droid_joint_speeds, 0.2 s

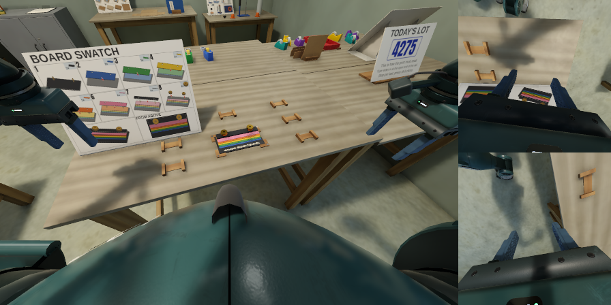R joints 139 81 -125 119 -77 98 116, 350 -371 151, 0 0 -100, 98 19 0, 70. L joints 100 82 -83 120 99 -104 -136, 349 368 151, 0 0 -100, -9 100 0, 70. Torso joints 377. Base. Head 0 52. Camera 105 0 418, 62 0 -78, 0 -100 0

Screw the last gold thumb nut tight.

done
